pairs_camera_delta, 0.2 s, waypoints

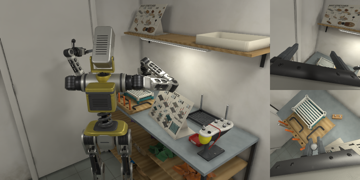R 79 -97 1789, 0 60 80, 100 -4 3, 15. L -410 -344 1737, 47 -29 83, 88 22 -42, 110. Base. Camera 914, -3 -92 -38

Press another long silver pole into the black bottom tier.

R: position x=+74 y=-23 z=-74 rotation rx=-0.5 ry=+3.8 rz=+1.4 grip=-15 | base forward=+0 left=+0 turn_left=+0.0
